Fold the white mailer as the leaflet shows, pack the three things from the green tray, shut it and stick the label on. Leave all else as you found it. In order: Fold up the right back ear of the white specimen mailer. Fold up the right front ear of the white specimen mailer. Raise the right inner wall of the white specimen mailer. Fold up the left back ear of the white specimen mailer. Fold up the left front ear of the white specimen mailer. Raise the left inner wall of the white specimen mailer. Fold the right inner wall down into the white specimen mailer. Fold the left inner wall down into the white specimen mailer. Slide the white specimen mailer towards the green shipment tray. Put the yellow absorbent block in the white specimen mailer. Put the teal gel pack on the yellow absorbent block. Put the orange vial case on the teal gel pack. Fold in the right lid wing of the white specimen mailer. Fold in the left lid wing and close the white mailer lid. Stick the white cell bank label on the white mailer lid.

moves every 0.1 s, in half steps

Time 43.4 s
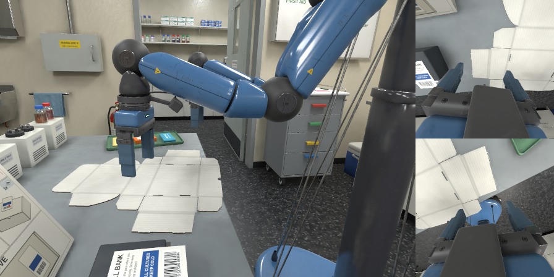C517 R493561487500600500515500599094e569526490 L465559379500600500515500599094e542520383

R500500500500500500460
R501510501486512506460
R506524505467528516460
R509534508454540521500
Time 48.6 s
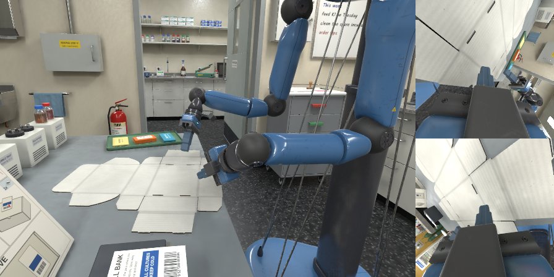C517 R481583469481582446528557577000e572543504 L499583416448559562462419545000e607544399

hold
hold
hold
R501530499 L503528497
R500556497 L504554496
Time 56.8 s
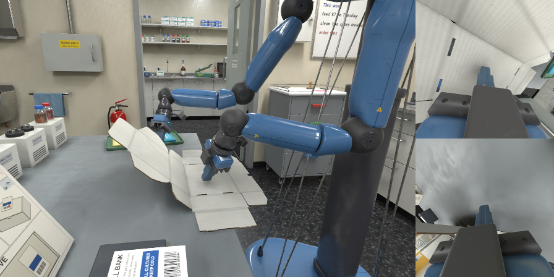C517 R455587478492586450514551585000e539532505 L502591427475591533462460583000e596543398

R500506500510500498500 L484496521449540470500
R501500501 L494494513472522483500
L500496506491506495500
L503500500
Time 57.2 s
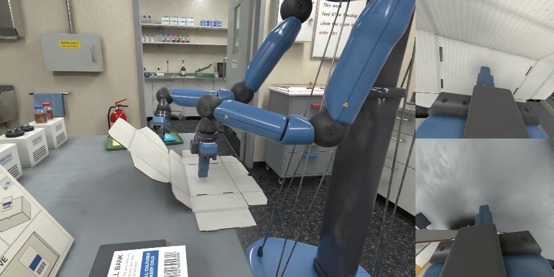C517 R454588478493588454514547587000e539531504 L500590430493599512475487596000e581541403

hold
hold
hold
hold
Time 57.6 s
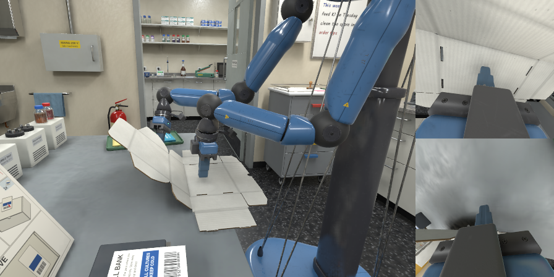C517 R455588478493588454514547587000e539531504 L500590430493599512475486596000e581541403

R500500503
hold
R500500500
hold
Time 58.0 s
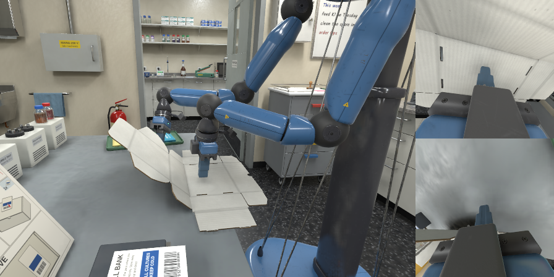C517 R455588478493588454514547587000e539531505 L500590430493599512475486596000e581541403

hold
R500494500 L500496500
R500482500e500482500 L500482500e500482500
R500466500e500464500 L500466500e500464500
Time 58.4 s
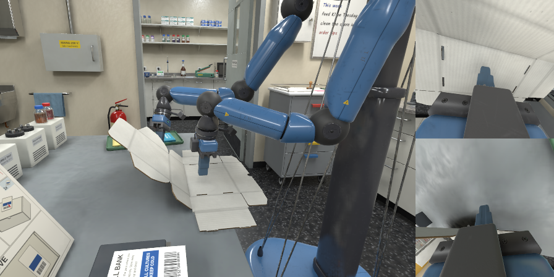C517 R454585478493588454514547587000e539530504 L500587430492599512475486596000e581540403

R500454500e500456500 L501454499e500458500
R503450500e500460500 L503450500e500460500
R501454501e500460500 L500454500e500460500
R500464500e500460500 L500464500e500460500
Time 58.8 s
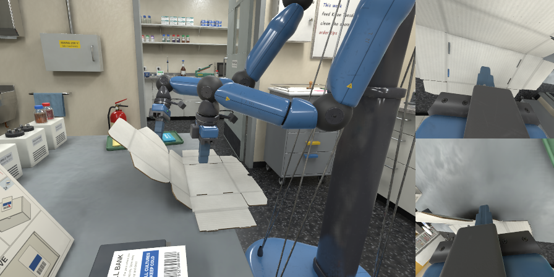C517 R455575478493588454514547587000e539521505 L500577430492599512475486596000e581530403

R500476500e500462500 L500478500e501464499
hold
hold
hold
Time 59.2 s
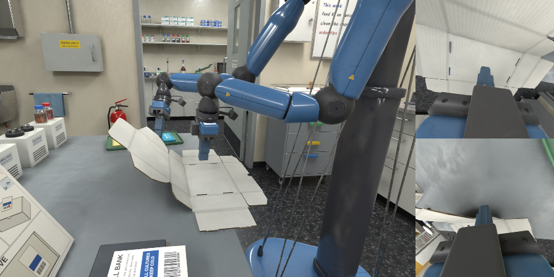C517 R455573478493588454514547587000e539516505 L500575430493599512475486596000e582526403

L500496500
hold
R500504497 L501508501494504497540
R502516491500498500500 L503532506481512491540
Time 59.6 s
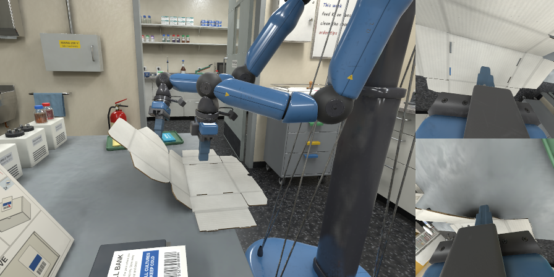C517 R455574478493588454514547587000e538516504 L501577430495599509477490597000e581526403

R502526486 L503550506477514487540
R503532484 L500552503485508492540
R503532484500498500500 L500546500497502497540
R505530483 L503536500500500500540
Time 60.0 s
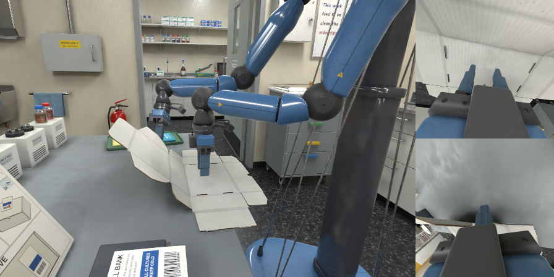C517 R455581474494588453513547587000e538516503 L501588431500600500482500598049e576524406

R505528483 L501528499500500500540
R506528484500498500500 L501522499500500500537
R504524487 L500522500
R503514494 L500528503
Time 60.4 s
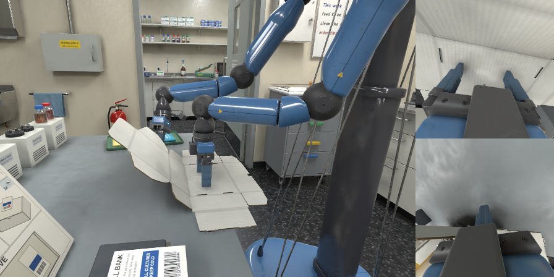C517 R456587471495588453512547587000e537515502 L501593431500600500482500598093e576524406

L499526501
L501524499
hold
hold
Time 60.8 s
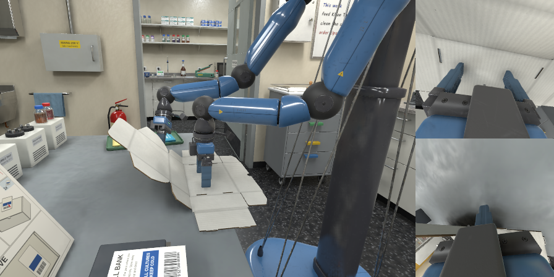C517 R457586471494588453512547587000e537515502 L501593431500600500482500598093e575524406

hold
hold
hold
R493502499
